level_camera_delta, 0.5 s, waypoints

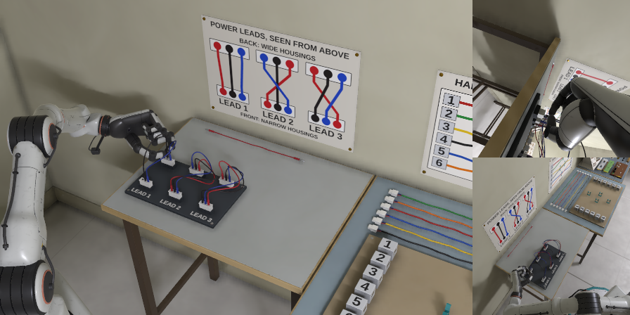R -277 1193 1460, 69 30 -66, 70 -5 71, 0, tips 23 56 155, 26 77 157, 10 64 89, -15 61 79, -31 59 72. Base. Camera 2030, -4 64 77, 100 6 0

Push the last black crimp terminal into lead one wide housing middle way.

R500508498499500501500t506524486i505478486m500500500r500501500l501500500 B500500500
